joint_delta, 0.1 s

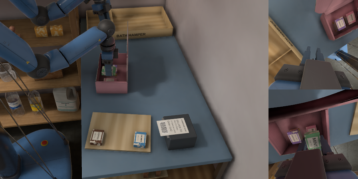R joints -22 22 85 0 -107 37, 532 -38 100, 0 -1 -100, -27 -96 1, 46. L joints 10 22 97 14 -112 -56, 573 251 174, 15 -21 -97, -79 -61 1, 22. Torso joints 804. Base. Camera 388 -1003 902, 19 69 -69, 97 -25 2

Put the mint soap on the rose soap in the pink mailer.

R496504492505503496494 L500500501500500500500 B500500500
